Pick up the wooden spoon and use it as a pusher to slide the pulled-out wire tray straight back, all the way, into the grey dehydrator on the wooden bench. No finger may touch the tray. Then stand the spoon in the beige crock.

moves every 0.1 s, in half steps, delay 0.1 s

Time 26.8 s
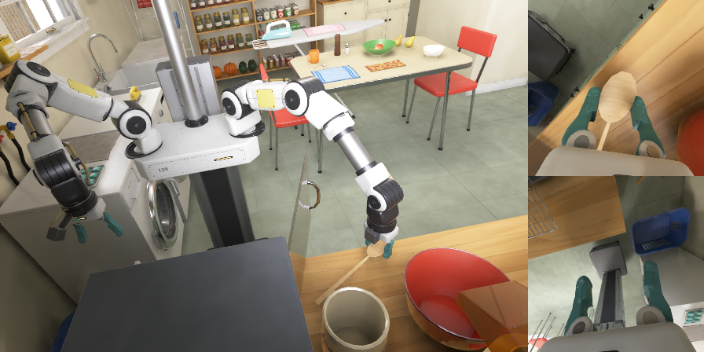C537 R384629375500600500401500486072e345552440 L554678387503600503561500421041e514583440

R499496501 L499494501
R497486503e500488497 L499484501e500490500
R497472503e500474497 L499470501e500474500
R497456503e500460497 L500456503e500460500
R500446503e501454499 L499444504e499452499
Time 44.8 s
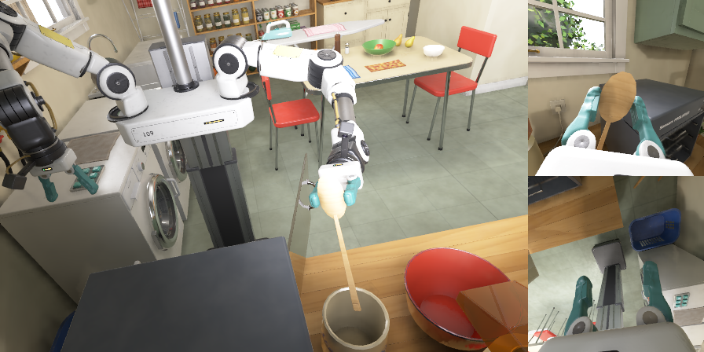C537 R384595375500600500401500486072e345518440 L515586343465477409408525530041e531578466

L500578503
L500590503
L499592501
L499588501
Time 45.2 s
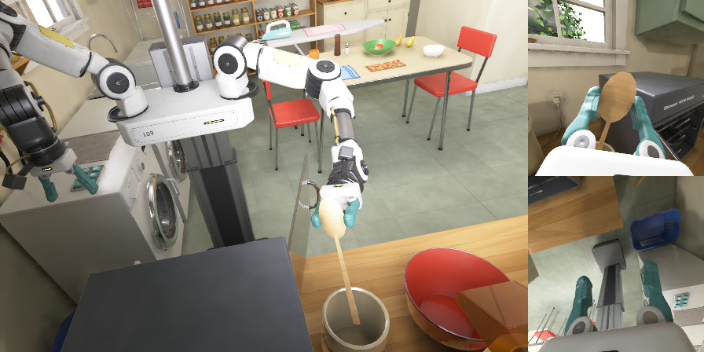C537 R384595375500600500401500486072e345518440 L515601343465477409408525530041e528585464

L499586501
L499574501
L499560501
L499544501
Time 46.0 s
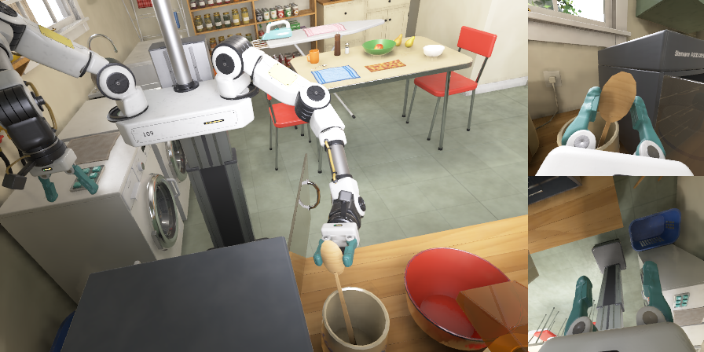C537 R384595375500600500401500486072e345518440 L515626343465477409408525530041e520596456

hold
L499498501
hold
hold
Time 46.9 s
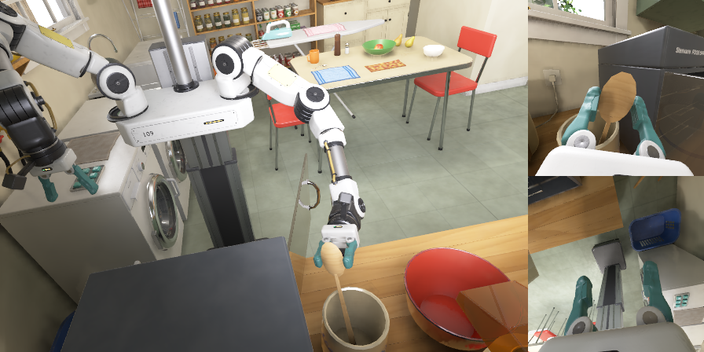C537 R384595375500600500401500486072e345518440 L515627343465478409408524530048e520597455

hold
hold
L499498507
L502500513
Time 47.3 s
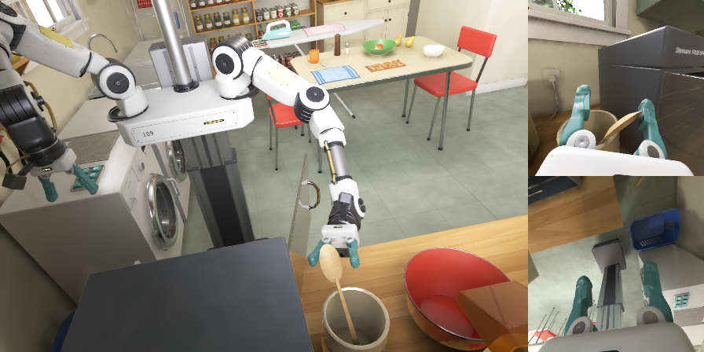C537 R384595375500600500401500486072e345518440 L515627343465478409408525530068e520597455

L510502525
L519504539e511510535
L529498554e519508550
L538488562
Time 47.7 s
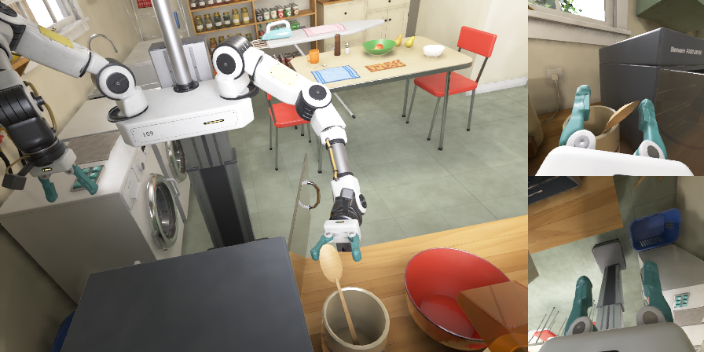C537 R384595375500600500401500486072e345518440 L518628348465478409408524529068e521597460

L547478567
L551468569e527482563
L546466562e521484560
L533472547
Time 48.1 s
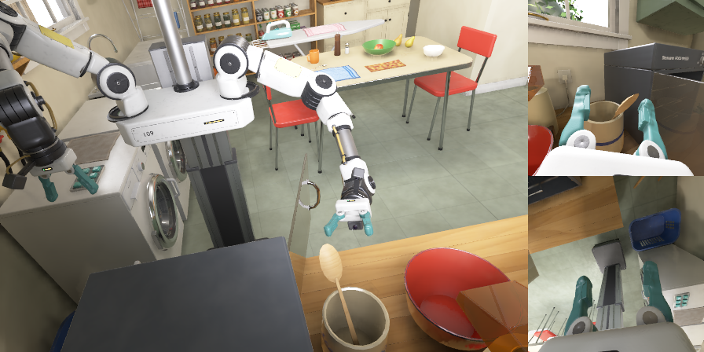C537 R384595375500600500401500486072e345518440 L527623361465478409408524529068e527595472

L518484528
L508492512
hold
hold
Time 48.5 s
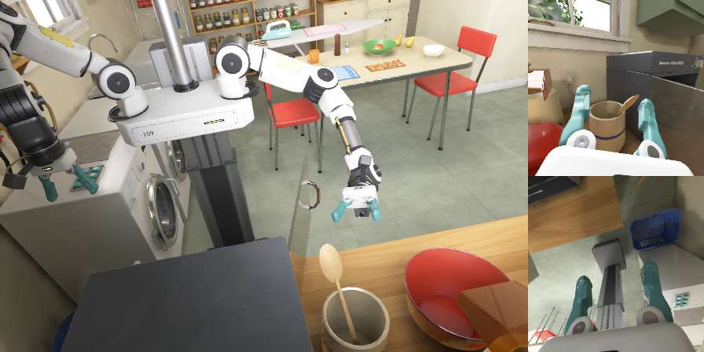C537 R384595375500600500401500486072e345519439 L531621365465478409408524530068e529593478

hold
hold
hold
hold
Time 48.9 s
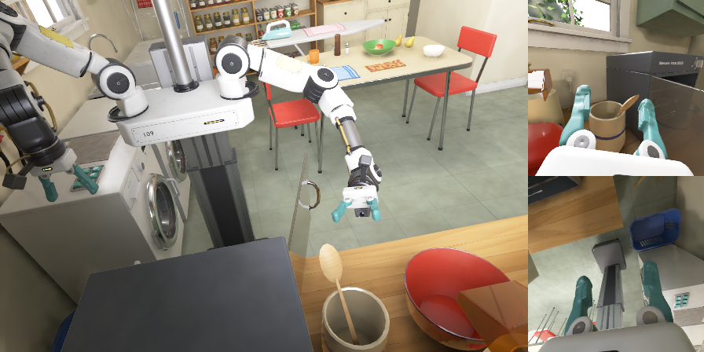C537 R384595375500600500401500486072e345519440 L531621365465478409408525530068e529593478

hold
hold
hold
hold
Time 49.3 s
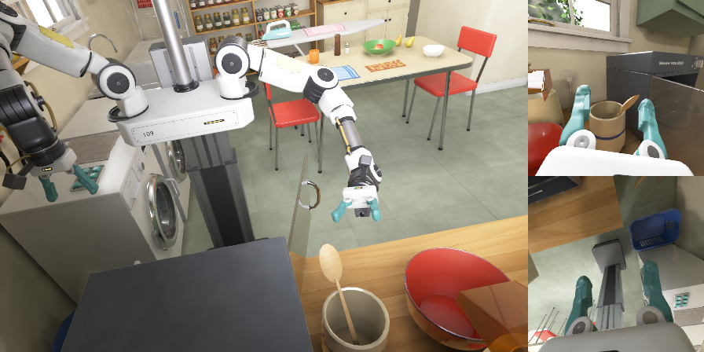C537 R384595375500600500401500486072e345519440 L531621365465478409408524530068e529593478

done
